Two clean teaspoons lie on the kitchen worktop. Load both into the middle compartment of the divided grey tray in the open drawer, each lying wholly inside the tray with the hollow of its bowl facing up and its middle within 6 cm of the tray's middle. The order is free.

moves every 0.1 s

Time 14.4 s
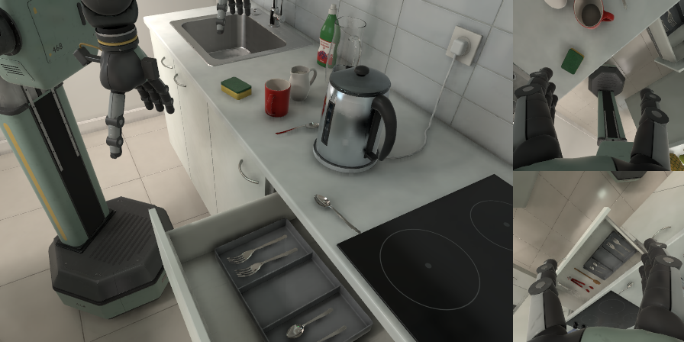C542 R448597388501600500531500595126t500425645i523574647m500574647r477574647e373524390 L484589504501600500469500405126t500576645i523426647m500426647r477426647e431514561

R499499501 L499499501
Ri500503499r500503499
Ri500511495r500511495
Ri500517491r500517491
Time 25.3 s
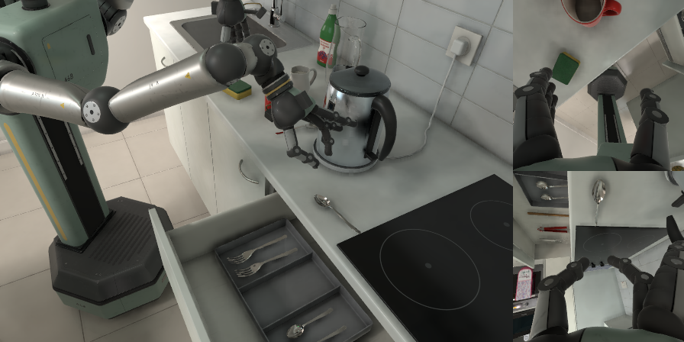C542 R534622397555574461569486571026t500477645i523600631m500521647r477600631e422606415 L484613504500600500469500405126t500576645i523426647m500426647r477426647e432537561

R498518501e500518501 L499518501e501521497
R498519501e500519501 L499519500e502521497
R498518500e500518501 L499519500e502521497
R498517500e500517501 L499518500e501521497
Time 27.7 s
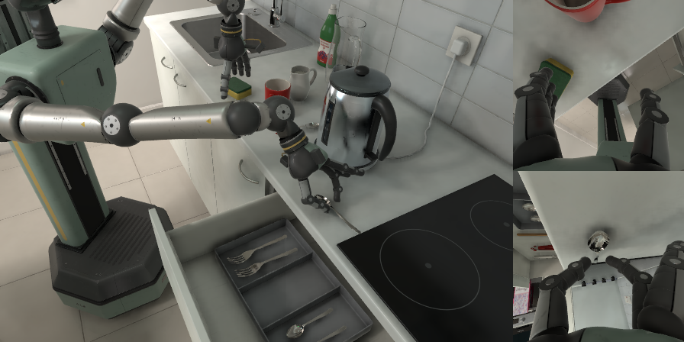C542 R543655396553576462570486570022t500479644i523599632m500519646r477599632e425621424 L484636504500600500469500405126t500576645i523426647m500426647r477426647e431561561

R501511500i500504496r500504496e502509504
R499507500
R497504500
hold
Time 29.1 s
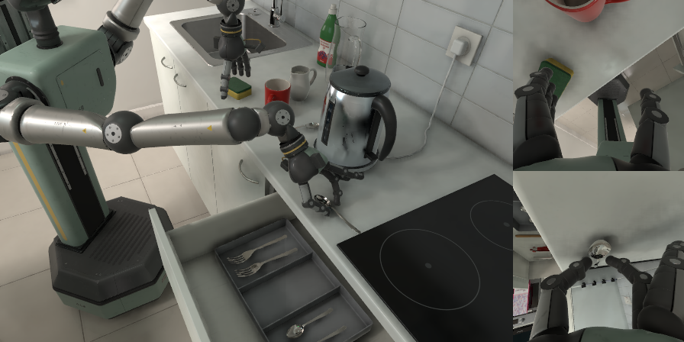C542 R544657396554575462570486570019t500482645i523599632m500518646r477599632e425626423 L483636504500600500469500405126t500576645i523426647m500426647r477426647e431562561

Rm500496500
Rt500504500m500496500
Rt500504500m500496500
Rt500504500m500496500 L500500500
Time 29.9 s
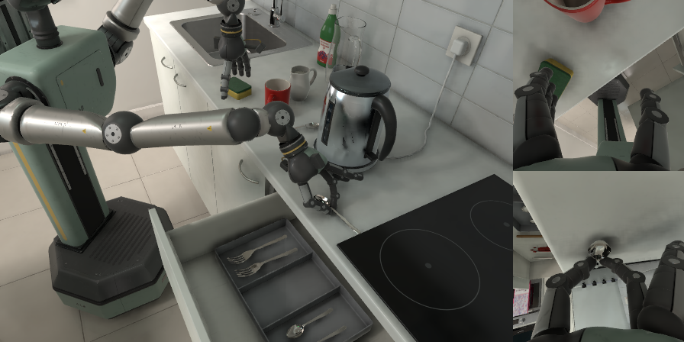C542 R543657396553575462570486570003t500488645i523599633m500509647r477599633e425626423 L484636504500600500469500405126t500576645i523426647m500426647r477426647e431562560

Rt500504500m500495500
Rt500502499m500496498
Rt500505497i500501499m500491495r500501499
Rt500508496i500497502m500488493r500497502
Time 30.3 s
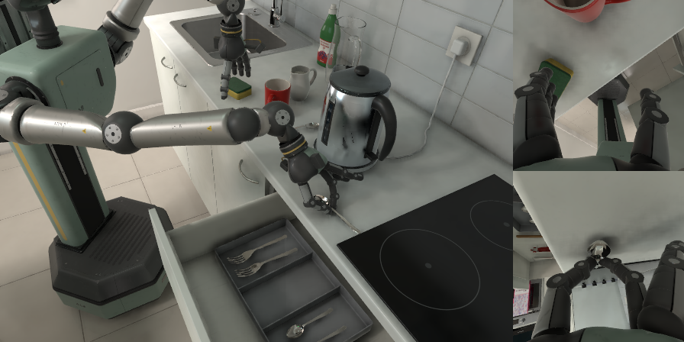C542 R543657396553575462570486570001t500489645i523598634m500507646r477598634e425626423 L484636504500600500469500405126t500576645i523426647m500426647r477426647e431562560

R497501502i500495504r500495504
R496497502i500495504m500489495r500495504
R495491502i500497502r500497502
R492486502t500506498i500498501m500493497r500498501
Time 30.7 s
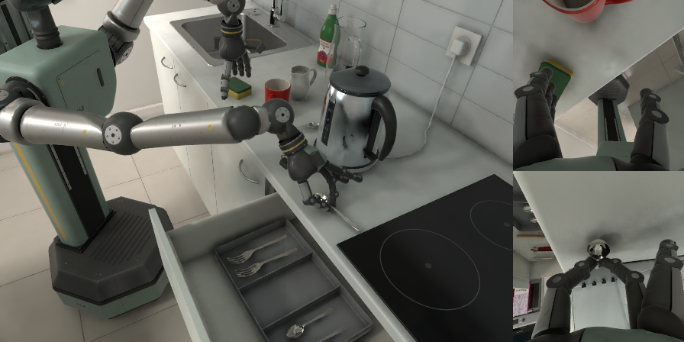C542 R543655396553576462570486570000t500489644i523590639m500507646r477590639e425626423 L484636504500600500469500405126t500576645i523426647m500426647r477426647e431562560

R488484503t500503499i500500499m500496499r500500499
R486484504i500500499r500500499
R489487503t500504499i500498501m500495498r500498501
Rt500505498i500495503m500493497r500495503
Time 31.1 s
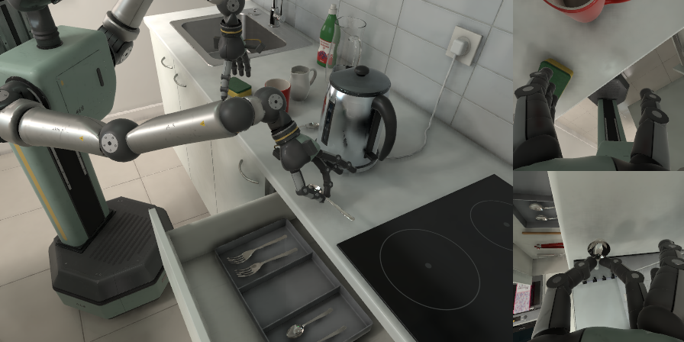C542 R539649397553576462570486570001t500489645i523589639m500508647r477589639e424628419 L484636504500600500469500405126t500576645i523426647m500426647r477426647e431562560

Rt500504499m500494498
R498499501t500503499i500498501m500495498r500498501
Ri500501500r500501500
R492497498500499500500i500502499r500502499
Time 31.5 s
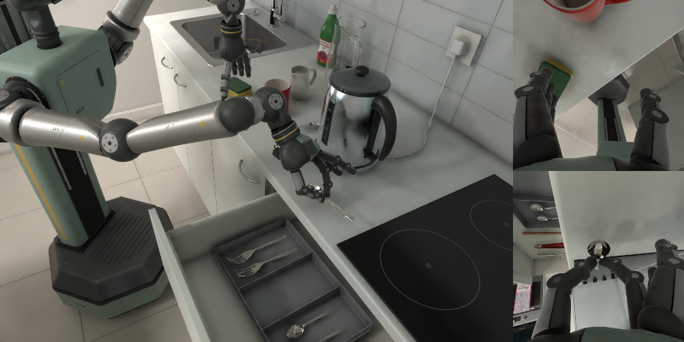C542 R538649397553576462570486570001t500489645i523587641m500508647r477587641e424628419 L484636504500600500469500405126t500576645i523426647m500426647r477426647e431562560

R481496492500497500500
R473495487500496500500t500504498m500494497
R472495486500496500500t500505498i500499500m500493497r500499500
R478495489500497500500i500497501m500492496r500497501
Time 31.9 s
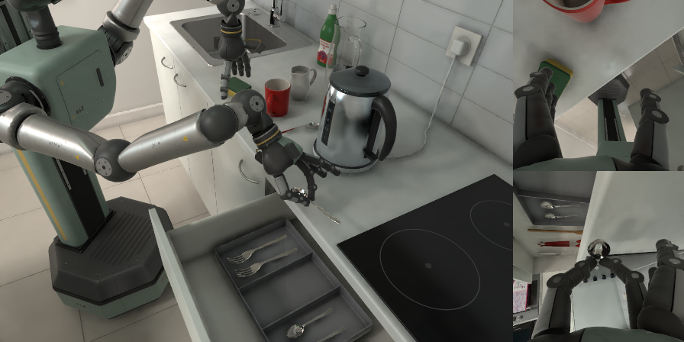C542 R528647392556575465566486574001t500489645i523586641m500507646r477586641e421638412 L484636504500600500469500405126t500576645i523426647m500426647r477426647e431562561

Rt500506498i500495503m500490496r500495503
R497499501t500507497i500494503m500489495r500494503
Rt500505498m500493497
Rt500503499i500500499m500496498r500500499
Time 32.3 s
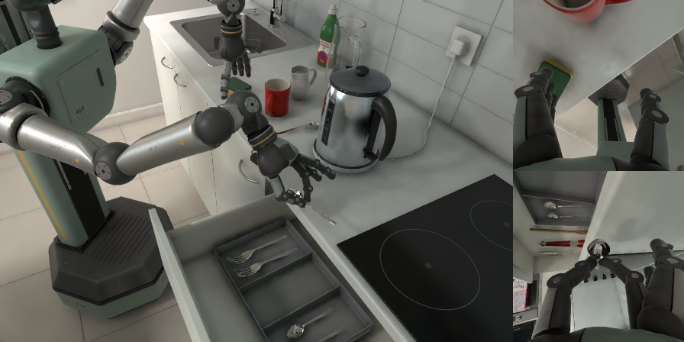C542 R527647392556576465565486575000t500489645i523580644m500507646r477580644e420639412 L484636504500600500469500405126t500576645i523426647m500426647r477426647e431562560

Ri500504498r500504498e500493498
Ri500506497m500495498r500506497e499485496
Ri500505498r500505498e498479494
Re498475493
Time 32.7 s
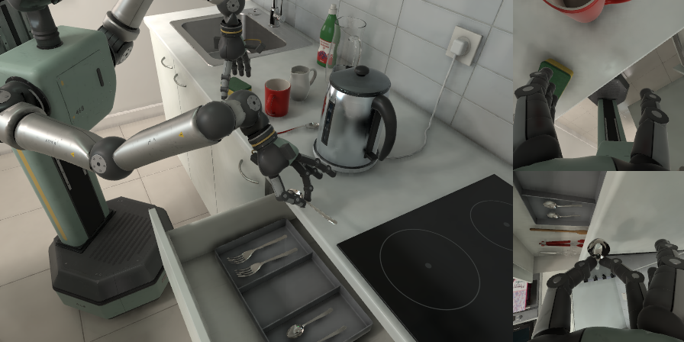C542 R527647391556575465565486575001t500489645i523586641m500508646r477586641e420634410 L484636504500600500469500405126t500576645i523426647m500426647r477426647e431562560

R498499501501499501500t500504498m500493497e499477496
Rt500505498i500498501m500492497r500498501e498479498
Rt500504498i500497502m500494497r500497502e498480498
Rt500503499i500499501m500495498r500499501e497479498
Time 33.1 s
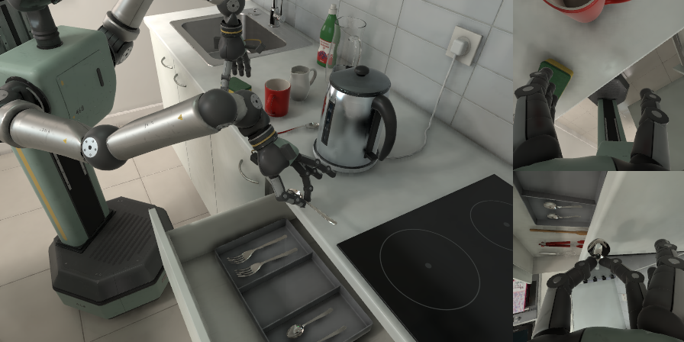C542 R527647392556576466565486575001t500489645i523585642m500508646r477585642e419625408 L484636504500600500469500405126t500576645i523426647m500426647r477426647e431562560

Ri500501499r500501499e498481500
R497499500e499482500
Re497483500
Rt500504498e497483501
